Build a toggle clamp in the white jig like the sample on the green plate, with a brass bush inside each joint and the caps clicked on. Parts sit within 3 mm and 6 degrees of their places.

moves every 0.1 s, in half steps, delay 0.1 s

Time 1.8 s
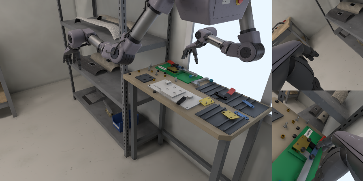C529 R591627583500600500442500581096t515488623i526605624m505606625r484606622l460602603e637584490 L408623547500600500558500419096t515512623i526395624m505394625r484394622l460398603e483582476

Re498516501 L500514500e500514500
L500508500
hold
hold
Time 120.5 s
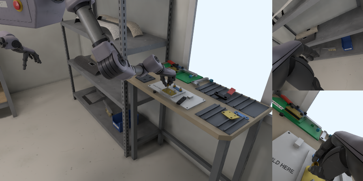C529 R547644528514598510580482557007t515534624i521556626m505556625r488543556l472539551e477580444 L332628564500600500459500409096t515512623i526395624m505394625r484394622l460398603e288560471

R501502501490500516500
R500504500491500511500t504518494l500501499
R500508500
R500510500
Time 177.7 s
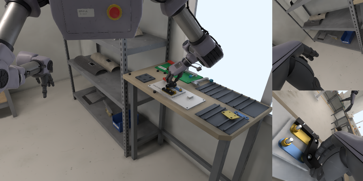C529 R556648540483594528409496460019t514529624i522563625m505563625r488543555l472540551e578576464 L387628481500600500510500400096t515512623i526395624m505394625r484394622l460398603e396560378

hold
hold
R500502500t502518494i499491497m500492497
Rt500504499i500498499m500498499
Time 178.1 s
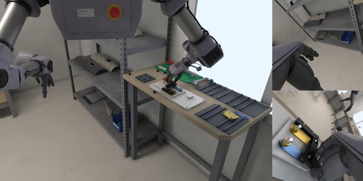C529 R556648540483594528409496460019t514529624i522563625m505563625r488543555l472540551e578576464 L387628481500600500510500400096t515512623i526395624m505394625r484394622l460398603e396560378

Rt500499500i500501500m500501500
hold
Ri500501500m500501500
Rt500500499i500501500m500501500
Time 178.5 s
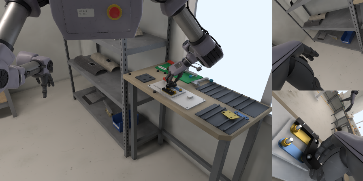C529 R556648540483594528409496460024t514527624i522565625m505565625r488543555l472540551e578576464 L387628481500600500510500400096t515512623i526395624m505394625r484394622l460398603e396560378

Rt500497500i500504500m500504500
Rt500493500i501508500m500507500r500498504l500499503
Rm500507500r500499505l501498505
Rr500499505l501498506
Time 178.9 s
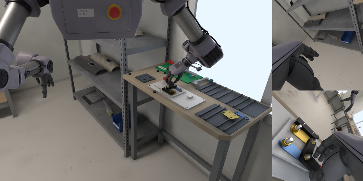C529 R556648540483594528409496460036t514521624i523572625m505571625r488542559l473539553e577576464 L387628481500600500510500400096t515512623i526395624m505394625r484394622l460398603e396560378

Rt501499500r500499505l500499505
Rr500499505l500499504
R500494500r500499504
R499480498501500498500r500499502l500500501
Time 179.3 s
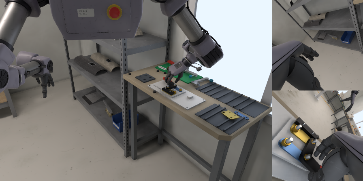C529 R556648540483594528409496460039t515520624i523573625m505573625r489541565l473537559e578576464 L387628481500600500510500400096t515512623i526395624m505394625r484394622l460398603e396560378

R500466500497500495500
R502458508482500495500
R503460518469500494500
R508468529461500494500
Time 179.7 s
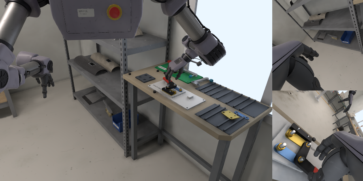C529 R556640541487598518408495460039t515520624i523573625m505573625r489540566l473538559e579575468 L388628481500600500510500400096t515512623i526395624m505394625r484394622l460398603e396560378

R511478534461500492500
R512486536465500493500
R508492529474500495500
hold
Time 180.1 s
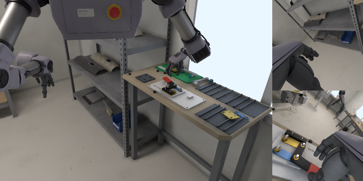C529 R559637547491599494408489462039t515520624i523573625m505573625r489540566l473538559e568578485 L387628481500600500510500400096t515512623i526395624m505394625r484394622l460398603e396560378

R501500504495498497500
hold
R499500502500500500500
R497504497
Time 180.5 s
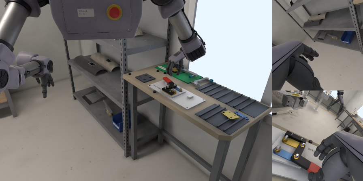C529 R559636547492599492408489462039t515520624i523573625m505573625r489540566l473538559e567578487 L387628481500600500510500400096t515512623i526395624m505394625r484394622l460398603e396560378

R490516486505500497500
R484528478511500493500
R480536472514500492500
R483540474514500492500
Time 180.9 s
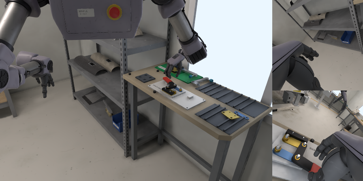C529 R557641544495600496408494461039t515520624i523573625m505573625r489540566l473538559e567580483 L387628481500600500510500400096t515512623i526395624m505394625r484394622l460398603e396560378

R488538485509500495500
R495534495506500498500
R500526500
R500520500
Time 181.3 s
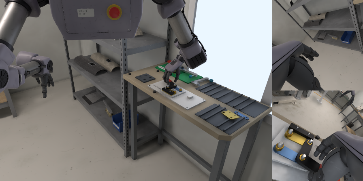C529 R555649542498600503408499461039t515520624i523573625m505573625r489540566l473538559e565583476 L387628481500600500510500400096t515512623i526395624m505394625r484394622l460398603e396560378

hold
hold
hold
hold
Rt500502500i500498500m500498500
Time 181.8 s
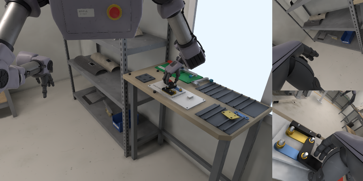C529 R555650542498600503408500461038t515520624i523573625m505573625r489540566l473538559e564584477 L387628481500600500510500400096t515512623i526395624m505394625r484394622l460398603e396560378

Rt500504500i500496500m500496500
Ri500496500m500496500
Rt500503500i500496500m500496500
Rt500503500i500496500m500496500
Ri500496500m500496500
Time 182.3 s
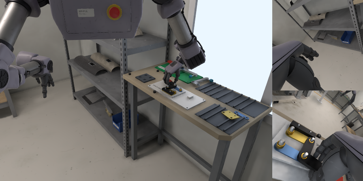C529 R555650542498600503408500461030t515524624i522569625m505569625r489540566l473538559e564584477 L387628481500600500510500400096t515512623i526395624m505394625r484394622l460398603e396560378

Rt500503500i500496500m500496500
Rt500503500i500496500m500496500
Rt500499500i500496500m500501500
Rt500501500i500499500m500499500
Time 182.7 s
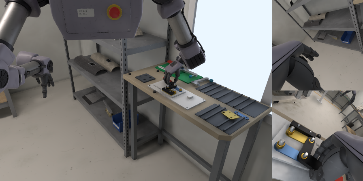C529 R555650542498600503408500461024t515526624i522564625m505565625r489540566l473538559e564584477 L387628481500600500510500400096t515512623i526395624m505394625r484394622l460398603e396560378

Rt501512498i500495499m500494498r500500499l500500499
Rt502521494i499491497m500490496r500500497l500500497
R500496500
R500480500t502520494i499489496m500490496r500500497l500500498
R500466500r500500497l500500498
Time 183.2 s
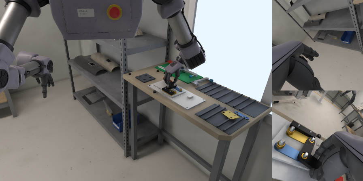C529 R555650542498600503408500461020t515528624i522563625m505563625r489540563l473538557e564584476 L387628481500600500510500400096t515512623i526395624m505394625r484394622l460398603e396560378

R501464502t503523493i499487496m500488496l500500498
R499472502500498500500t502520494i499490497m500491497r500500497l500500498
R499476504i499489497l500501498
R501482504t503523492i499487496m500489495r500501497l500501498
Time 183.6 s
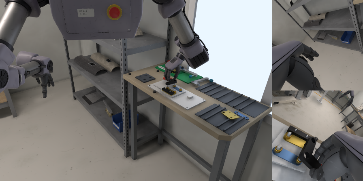C529 R555643542499600503408500460020t515528624i522563625m505562625r489540559l473538554e568582475 L387628481500600500510500400096t515512623i526395624m505394625r484394622l460398603e396560378

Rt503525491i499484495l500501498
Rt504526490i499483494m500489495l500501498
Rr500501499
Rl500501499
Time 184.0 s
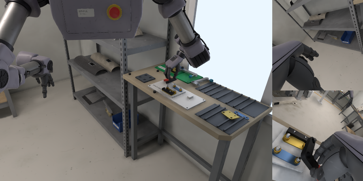C529 R555641542499600503408500460018t514530624i522564626m505561625r488541557l472539552e568581475 L387628481500600500510500400096t515512623i526395624m505394625r484394622l460398603e396560378

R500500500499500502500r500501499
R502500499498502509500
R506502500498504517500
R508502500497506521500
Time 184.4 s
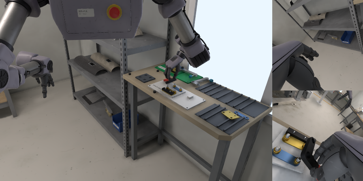C529 R555642542494600502408496461018t514530624i522564626m505561625r488542556l472540551e570580476 L387628481500600500510500400096t515512623i526395624m505394625r484394622l460398603e396560378

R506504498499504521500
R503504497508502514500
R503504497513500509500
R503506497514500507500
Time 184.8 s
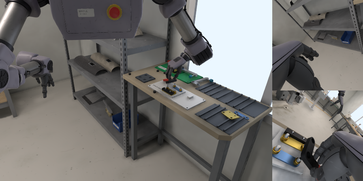C529 R555643542482598504408485463018t514530624i522564626m505561625r488542556l472540551e572579476 L387628481500600500510500400096t515512623i526395624m505394625r484394622l460398603e396560378

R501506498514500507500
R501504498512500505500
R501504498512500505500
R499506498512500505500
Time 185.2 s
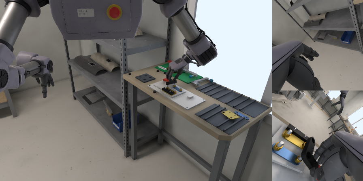C529 R556644542478597513409485462018t514530624i522564626m505561625r488542556l472540551e575577472 L387628481500600500510500400096t515512623i526395624m505394625r484394622l460398603e396560378

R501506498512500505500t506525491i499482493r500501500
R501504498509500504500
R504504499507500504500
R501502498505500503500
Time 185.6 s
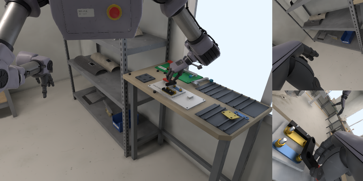C529 R556645542475594521409485460018t515530624i522564626m505561625r488543556l472540551e577576470 L387628481500600500510500400096t515512623i526395624m505394625r484394622l460398603e396560378

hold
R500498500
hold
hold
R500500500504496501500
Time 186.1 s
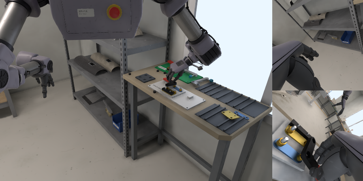C529 R556646541474594523410485460018t516530624i522564626m505561625r488543556l472540551e577576469 L387628481500600500510500400096t515512623i526395624m505394625r484394622l460398603e396560378

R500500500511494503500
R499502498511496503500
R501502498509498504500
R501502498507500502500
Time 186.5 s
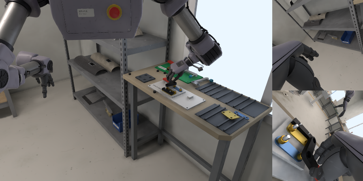C529 R556646541472592528411486457018t516530624i522564626m505561625r488543556l472540551e578575468 L387628481500600500510500400096t515512623i526395624m505394625r484394622l460398603e396560378

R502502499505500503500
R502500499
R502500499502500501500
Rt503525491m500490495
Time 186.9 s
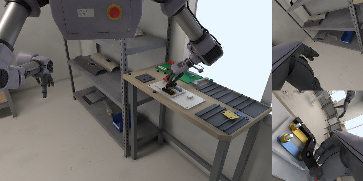C529 R556646541470590531411486456018t516530624i522564626m505561625r488543556l472540551e578575467 L387628481500600500510500400096t515512623i526395624m505394625r484394622l460398603e396560378

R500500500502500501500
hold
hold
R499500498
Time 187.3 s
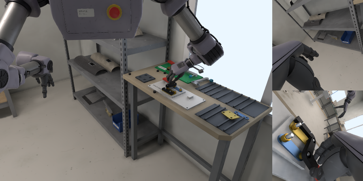C529 R556647541470590532411486456018t515530624i522564626m505561625r488543556l472540551e579575467 L387628481500600500510500400096t515512623i526395624m505394625r484394622l460398603e396560378

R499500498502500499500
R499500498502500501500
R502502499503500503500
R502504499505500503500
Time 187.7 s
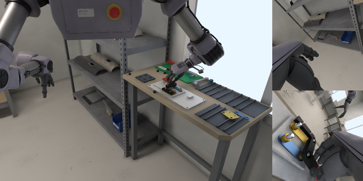C529 R556647541469589533411486456018t515530624i522564626m505561625r488543556l472540551e579575466 L387628481500600500510500400096t515512623i526395624m505394625r484394622l460398603e396560378

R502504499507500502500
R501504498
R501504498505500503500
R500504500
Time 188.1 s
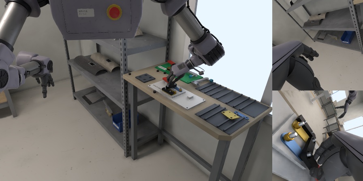C529 R556648541468587536412486455018t515530624i522564626m505561625r488543556l472540551e579575465 L387628481500600500510500400096t515512623i526395624m505394625r484394622l460398603e396560378

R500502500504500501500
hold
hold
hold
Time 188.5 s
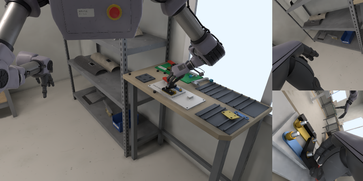C529 R556648541467586539412487455018t515530624i522564626m505561625r488543556l472540551e579574465 L387628481500600500510500400096t515512623i526395624m505394625r484394622l460398603e396560378

hold
R500502500t503521493i499485495m500492496
Rt501508498i500494498m500497499
R500500500t500499500i500501500m500501500
hold
Rt500499500m500501500
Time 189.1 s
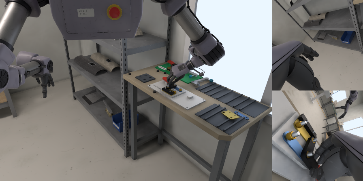C529 R556648541467586539412487455020t515529624i522565626m505561625r488543556l472540551e579575465 L388628481500600500510500400096t515512623i526395624m505394625r484394622l460398603e396560378

Ri500501500m500502500
Rt500498500i500502500m500503500
Rt500494500i501506499m500508500r500499502l500499502
Rt500492500i501507499m500509500r500499505l500499504
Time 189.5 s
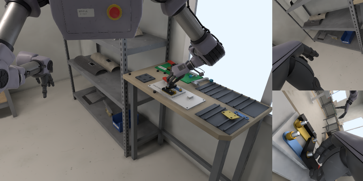C529 R556648541467586539412487455027t515525624i522568626m505566625r488543556l472540551e579575465 L387628481500600500510500400096t515512623i526395624m505394625r484394622l460398603e396560378

Rt500496500i500505500r500499505l500499504
Rr500499505l500499505
Rr500499505l500499504
R500498500i500499500r500498504l500499503
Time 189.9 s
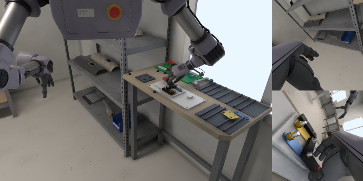C529 R556648541467586539412487455037t515521624i523573626m505572625r488541562l473538557e579575465 L387628481500600500510500400096t515512623i526395624m505394625r484394622l460398603e396560378

R502480499
R504458501498504499500l500500501
R520458505495514497500r500500501
R536472511493528496500
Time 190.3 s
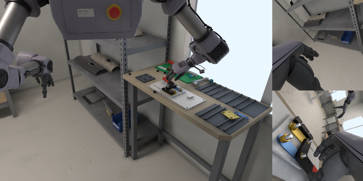C529 R556643541469587538411487457037t515521624i523572626m505572625r489540566l473538559e582572464 L388628481500600500510500400096t515512623i526395624m505394625r484394622l460398603e396560378

R554484516488544493500
R566490522483556492500
R569494525479564493500
R571498526476572494500
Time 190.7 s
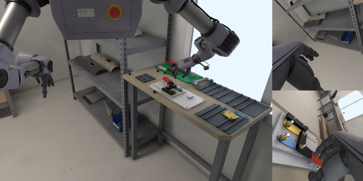C529 R569640545486592537401489491037t515521624i523572626m505572625r489540566l473538559e590563461 L388628481500600500510500400096t515512623i526395624m505394625r484394622l460398603e396560378

R571500526474574497500
R573500526475576499500
R576500527474576503500
R578502529475576507500
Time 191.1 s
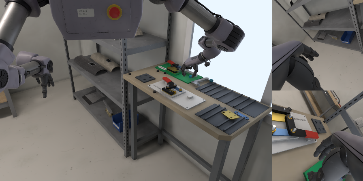C529 R587640550504598517414495551037t515521624i523572626m505572625r489540566l473538559e594557461 L388628481500600500510500400096t515512623i526395624m505394625r484394622l460398603e396560378

R576504529479570508500
R575506525482562509500
R566508522486550508500
R554508516491536506500
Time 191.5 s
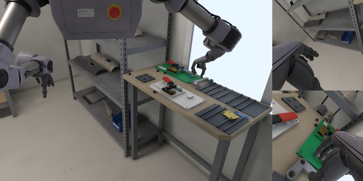C529 R602641555501600502445499583037t515521624i523572626m505572625r489540566l473538559e592560466 L388628481500600500510500400096t515512623i526395624m505394625r484394622l460398603e396560378

R532506510497520503500
hold
hold
hold
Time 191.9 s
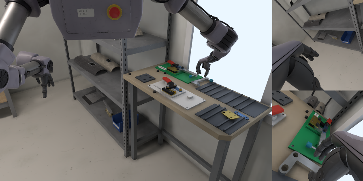C529 R606642556500600500452500588037t515521624i523572626m505572625r489540566l473538559e591561468 L387628481500600500510500400096t515512623i526395624m505394625r484394622l460398603e396560378

R506518513t500499500i500501500m500501500
R509538525
R505548526
R502548516
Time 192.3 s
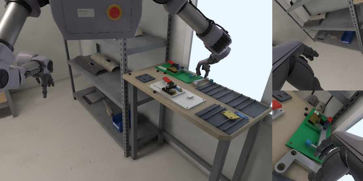C529 R607648560500600500452499588038t515520624i523573626m505573625r489540566l473538559e585567476 L387628481500600500510500400096t515512623i526395624m505394625r484394622l460398603e396560378

R502540506498500499500
R499530502
R494520502m500504501
Rm500506502
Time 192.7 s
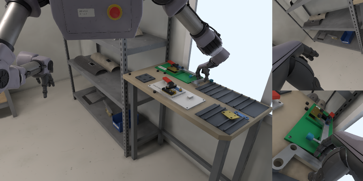C529 R608653561500600500453500588036t515520624i523573626m505568623r489540566l473538559e581569481 L388628481500600500510500400096t515512623i526395624m505394625r484394622l460398603e396560378

Rm500508503
Rm500509503
Rt500501500i500498500m500505503
Rt500505500i499495500m500500502
Ri499494500m500499502
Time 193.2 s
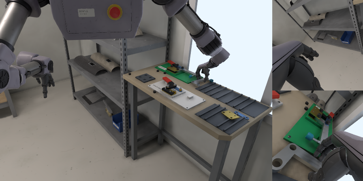C529 R608653562500600501453499588033t515522624i523571626m505567623r489540566l473538559e581569482 L388628481500600500510500400096t515512623i526395624m505394625r484394622l460398603e396560378

Rt500504500i499494500m500504502
Rt500504500i499494500
Ri500499500
Rt500504500
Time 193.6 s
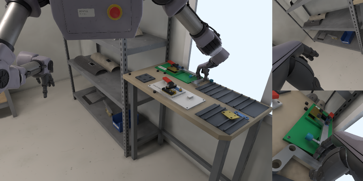C529 R608653562500600501453499588025t515527624i522567626m505566624r489540566l473538559e581569482 L388628481500600500510500400096t515512623i526395624m505394625r484394622l460398603e396560378

Rt500504500
Rt500504500
Rt500504500
Rt500504500
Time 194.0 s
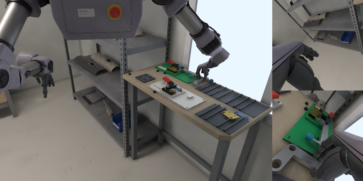C529 R608653562500600501453499588021t515532624i522568626m505566624r489540566l473538559e581569482 L388628481500600500510500400096t515512623i526395624m505394625r484394622l460398603e396560378

Rt500504499i500495499m500501501
R492508494t501506498i499494499m500500501r500500498l500500499
R492496494l500500498
R492482494t501506498m500499500r500500497
R495472495i500495499m500499500
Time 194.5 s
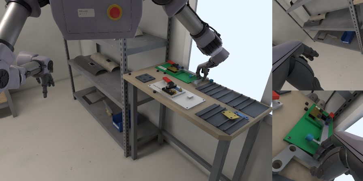C529 R607652561500600500453500588014t516536623i522563625m505566624r489540564l473538558e582569480 L387628481500600500510500400096t515512623i526395624m505394625r484394622l460398603e396560378

R499466498t500503499l500500499
R502476499t500503499i500498499m500499500r500501499
Rt499494502i500500501m500500501r500500503l500500502
R498500501t499497502i500498501m500497501l500500503
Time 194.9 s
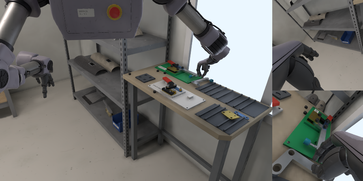C529 R607647561500600499452501588010t516538622i522560625m505565624r489540563l473538557e585567476 L388628481500600500510500400096t515512623i526395624m505394625r484394622l460398603e396560378

Ri500497501
Rt500502501i499494500m500496500
Rt500503500i499494499m500495500
Rt500504500i499493499m500495500
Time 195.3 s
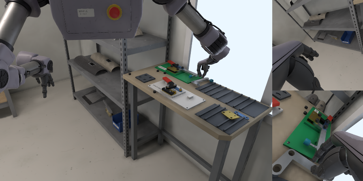C529 R607647561500600499452501588006t515537624i521555625m505560625r489540566l473538560e585567476 L387628481500600500510500400096t515512623i526395624m505394625r484394622l460398603e396560378

Rt500504500m500495500
Rt500504500m500495500
Rt500495500i501508500m500503500
Rt500491500i501512501m500508500
